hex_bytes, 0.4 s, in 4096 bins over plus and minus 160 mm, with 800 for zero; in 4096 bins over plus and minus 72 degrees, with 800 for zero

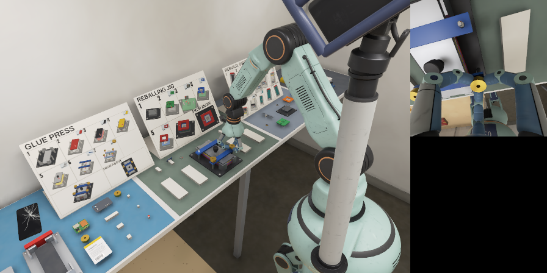R 111 787 969, 0 100 0, 100 0 1, 20, tips 0 -19 131, 15 10 132, -15 9 132. Base. Camera 839, -1 59 80, 100 1 0

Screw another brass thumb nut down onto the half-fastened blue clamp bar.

7F97FB7FF8067F5C49D3180079082F87384A83E77D872850800800800
